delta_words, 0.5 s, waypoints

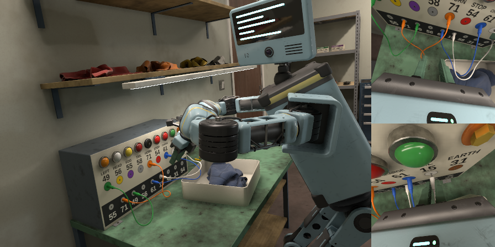R -74 390 1253, -48 82 31, 55 1 83, 11. L -77 349 999, -48 82 32, 56 0 83, 30. Base. Camera 560, -2 20 98, 99 10 0

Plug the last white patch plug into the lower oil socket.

R left 11 away 8 tipaway 0 close 10 L right 0 B500500500
